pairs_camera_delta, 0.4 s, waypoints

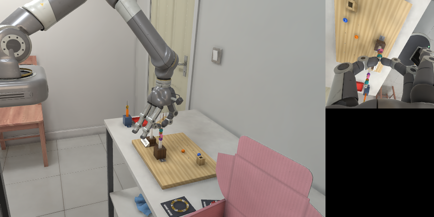R -6 74 1061, -5 93 35, -77 19 -61, 6, tips 0 -16 158, 30 111 168, 0 13 160, -30 108 170. Base. Camera 602, 5 -94 -35

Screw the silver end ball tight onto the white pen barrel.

position x=-1 y=+1 z=+1 rotation rx=-1.5 ry=+24.2 rz=+9.0 grip=-6 thumb thumb_x=+0 thumb_y=+15 thumb_z=-9 index index_x=+0 index_y=-9 index_z=+6 middle middle_x=+0 middle_y=-24 middle_z=-16 ring ring_x=+0 ring_y=+0 ring_z=+0 | base forward=+0 left=+0 turn_left=+0.0
